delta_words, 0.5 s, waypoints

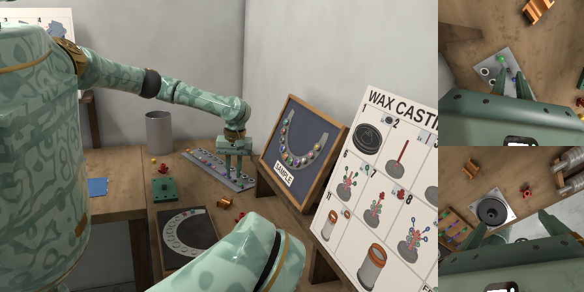R 35 432 253, 0 100 0, -6 0 -100, 110. L 51 525 1009, -1 100 -2, -99 -1 11, 21. Base. Camera 1394, 0 39 92, 100 -1 0

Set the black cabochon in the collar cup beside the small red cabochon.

R right 0 L right 6 down 9 away 1 tipaway 1 B500500500
